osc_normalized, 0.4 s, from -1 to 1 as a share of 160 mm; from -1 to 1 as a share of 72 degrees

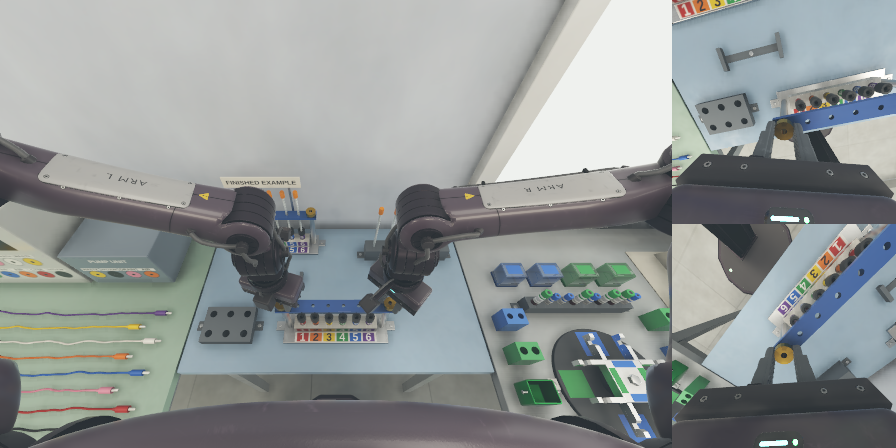R 356 -119 1015, 0 0 -100, 69 73 0, 25. L 356 121 1014, 0 0 -100, -30 -95 0, 25. Base. Head 0 52. Camera 134 0 1584, 61 0 -79, 0 -100 0

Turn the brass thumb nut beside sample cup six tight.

[0.002, -0.002, 0.000, 0.000, -0.003, -0.248, 0.71, 0.003, -0.003, 0.000, -0.001, 0.000, -0.242, 0.71, 0.000, 0.000, 0.000, 0.000, 0.000]
